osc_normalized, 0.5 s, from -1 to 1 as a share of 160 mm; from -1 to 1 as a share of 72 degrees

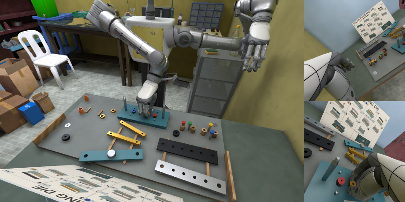R 609 155 48, 0 0 -100, 94 -33 1, 11, tips 16 37 134, 26 63 135, 7 65 136, -11 47 60. L 429 521 275, 0 0 -100, -100 0 0, 104, tips 9 10 133, 25 -112 135, 7 -113 135, -11 -113 131. Base. Camera 1085 298 517, -75 -20 -63, -27 96 2

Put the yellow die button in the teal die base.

[0.000, 0.000, 0.000, 0.000, 0.000, 0.000, 0.54, -0.008, -0.095, 0.011, 0.008, 0.078, 0.009, 0.000, 0.074, 0.007, -0.006, -0.009, 0.021, 0.000, 0.000, 0.000, 0.000, 0.000, 0.000, -1.00, 0.000, 0.000, 0.000, 0.000, 0.000, 0.000, 0.000, 0.000, 0.000, 0.000, 0.000, 0.000, 0.000, 0.000, 0.000]
